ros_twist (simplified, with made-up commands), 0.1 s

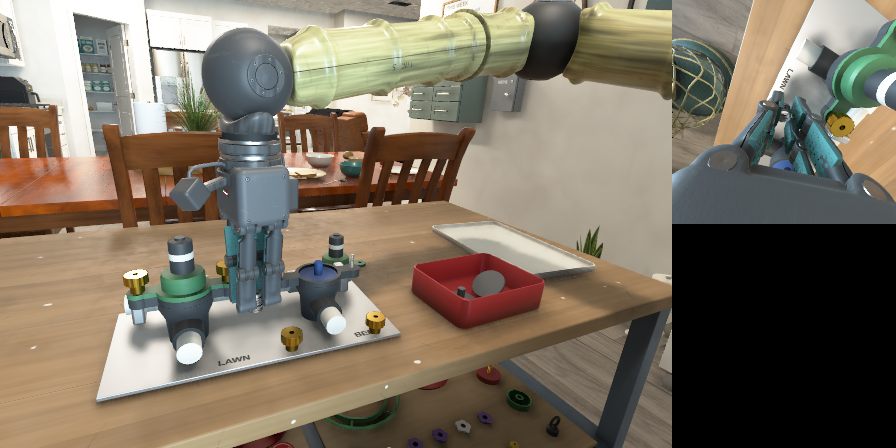R 599 279 893, 0 0 -100, 100 -1 0, 14. Camera 221 424 1105, 79 -53 -31, -55 -83 4

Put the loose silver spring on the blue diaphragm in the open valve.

twist: {linear: {x: 0.059, y: -0.188, z: 0.106}, angular: {x: 0.00, y: 0.02, z: -0.29}}
gripper: {position: 0.011}
